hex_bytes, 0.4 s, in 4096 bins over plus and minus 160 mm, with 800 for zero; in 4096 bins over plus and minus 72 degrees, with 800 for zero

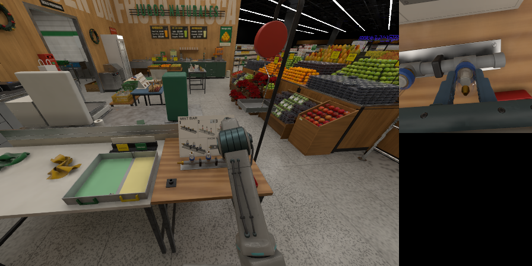R 169 593 683, 0 100 0, 100 0 5, 30. Camera 690, 0 53 85, 100 0 0

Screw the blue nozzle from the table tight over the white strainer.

8098027FD8007FF805A16
